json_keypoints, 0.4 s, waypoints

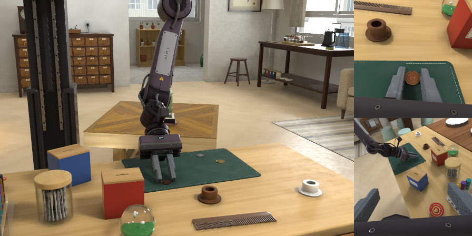R 362 -161 298, 9 90 -43, 97 -17 -16, 110. L 427 344 18, 83 6 -56, 8 -100 1, 24. Base. Camera 1317 220 419, -95 16 -26, 16 99 1
{"right": {"points": [351.7, -268.8, 350.0, 299.2, -149.9, 308.3, 425.6, -172.5, 287.7]}, "left": {"points": [327.7, 337.1, 84.9, 428.4, 322.4, 17.7, 425.0, 366.2, 17.4]}, "base": [0.0, 0.0, 0.000]}

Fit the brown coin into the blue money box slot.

{"right": {"points": [351.7, -268.7, 350.2, 299.2, -149.8, 308.3, 425.6, -172.4, 287.8]}, "left": {"points": [326.0, 325.7, 119.6, 427.5, 314.7, 53.5, 422.4, 353.7, 51.0]}, "base": [0.1, 0.0, 0.000]}
